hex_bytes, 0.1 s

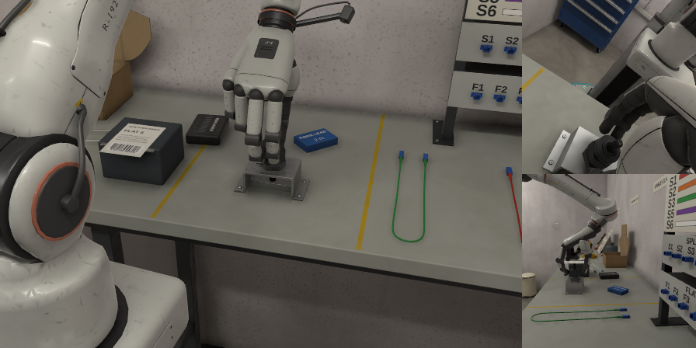R 22 473 897, 0 100 0, -31 0 -95, 52, tips 21 30 177, 34 103 178, 9 103 178, -14 57 94, -30 57 83. Camera 1418, 0 51 86, 100 0 0

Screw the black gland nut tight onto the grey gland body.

7FE8027F88027FD5C19DB800800800800800800800800800800800800800800800
